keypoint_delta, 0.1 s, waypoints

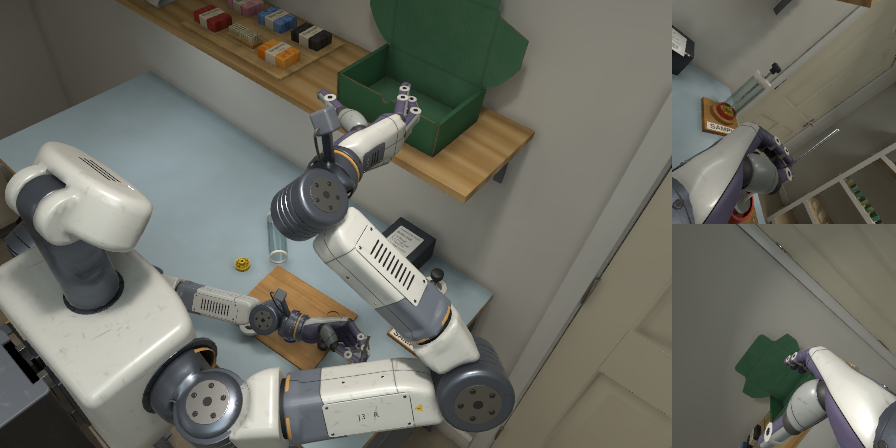R 56 444 654, -16 0 99, 99 2 16, 96, tips 15 -12 123, 21 106 124, 4 106 125, -13 107 122, -28 104 102. L 79 1019 557, 55 0 -84, -84 0 -55, 1, tips 15 -41 124, 21 -58 126, 4 -57 125, -10 -40 66, -21 -39 60. Camera 1160, 2 74 67, 100 -3 0

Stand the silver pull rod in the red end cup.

R500499499 L503507502503496502496497497t500492497i500504499m500504498l500500500
